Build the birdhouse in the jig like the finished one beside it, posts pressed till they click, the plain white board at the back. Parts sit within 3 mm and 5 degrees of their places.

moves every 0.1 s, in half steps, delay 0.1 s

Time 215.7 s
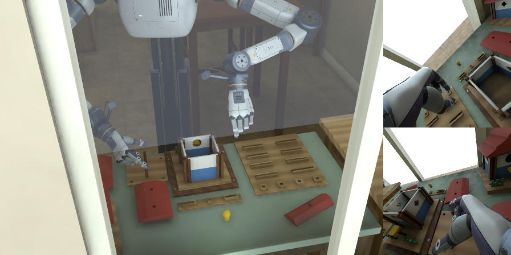C535 R448746566582555515512509401072t515488623i515606624m506543574r490540566l479539559e349677625 L528719559503600500499500600010t515471624i515436626m506457574r490460566l478461560e590662635

L604486460499504502500
L602488460501504502500
L601486459499506502500
L594488462499504502500
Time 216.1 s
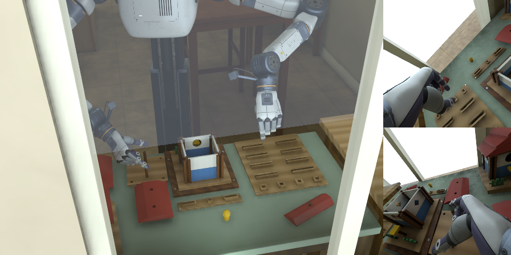C535 R449746566582555515512509401072t515488623i515606624m506543574r490540566l479539559e349678626 L548716551502600501502499600010t515471624i515436626m506457574r490460566l478461560e596652641

L584488467499504502500
L572490472
L560492477499502502500
L549494480
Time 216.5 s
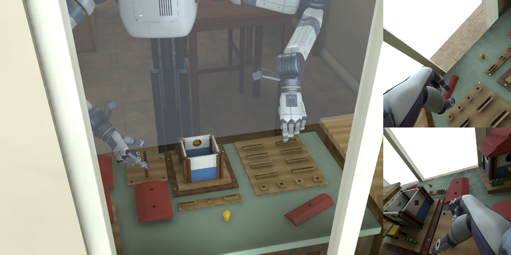C535 R449746566582555515512509401072t515488623i515606624m506543574r490540566l479539559e349678626 L564714545500600500505500600010t515471624i515436626m506457574r490460566l478461560e597648643

L537496485500502500500
L521498491500502500500
hold
hold
